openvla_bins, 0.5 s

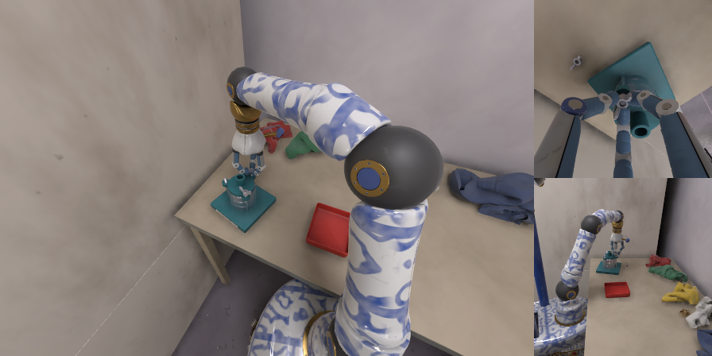R -49 -26 603, 0 68 74, -18 72 -67, 11, tips 0 -14 146, 11 7 147, -11 7 146. Base. Camera 553, 0 -68 -73

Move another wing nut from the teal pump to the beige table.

134 104 113 128 128 128 0 128 128 128 128 128 128 128 128 128 128 128 128
